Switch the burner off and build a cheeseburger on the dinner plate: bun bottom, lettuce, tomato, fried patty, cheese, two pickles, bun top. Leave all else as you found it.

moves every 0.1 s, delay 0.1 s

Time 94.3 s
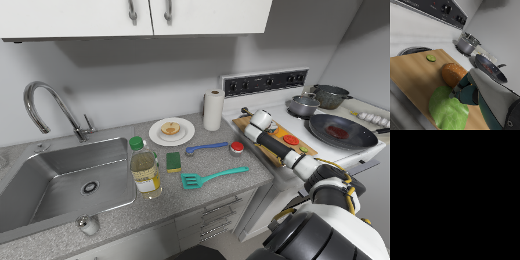C538 R595626407510597521579479558000t508552621i519541622m506547569r490542557l478541552e595588303 E467537

Ri497519504r500499507l500499503
Rt505482504i497519504
Rt504493501l500500502
hold
hold
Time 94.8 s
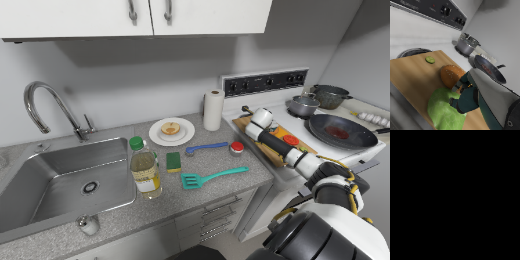C538 R595625407510597521579479558007t513530624i516562625m506544574r490540566l478539557e595587304 E467537

R507500501499498502500t501501500i500499500l501500502
R515503503498496503500t501509498i501493498l501500501
R513504502498497502500t500503500i500497500l501500501
R505504500t501508498i501492498m500499499r500500499l500500499
R499503499t499498501i499502501m500500501r499500500l500500501
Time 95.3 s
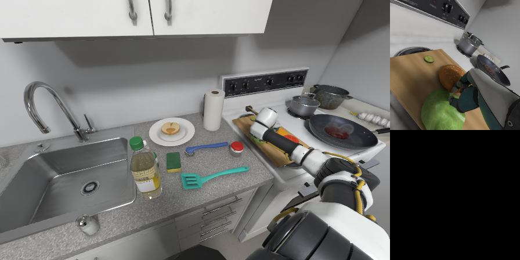C538 R599626408507598519577483561001t515535623i516559624m506544574r490540566l479539559e598582304 E467537

R499503498t501507498i501494498m500500499r500501499l500500499
R499503498t499495501i499504501m500500501r500500501l500500501
R500502499t500501500i500499500
R501501500499500501500t500497501i500503501
R502501500498500502500t499492502i499507501
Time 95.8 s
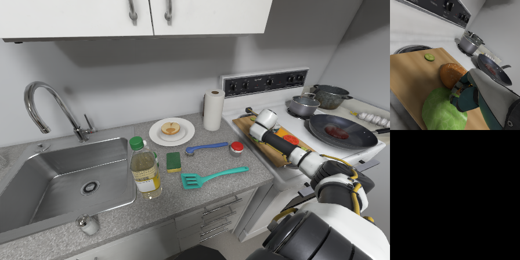C538 R599628408507598519577483561000t516538623i516557624m506544574r490540566l479539559e597585304 E467537

R502501501498500503500t500489501i499511501
R503501501498500503500
R502502501t499485501i499513501
R502501501499500501500t499484502i498513501
R501501500499500501500t499481502i499516501
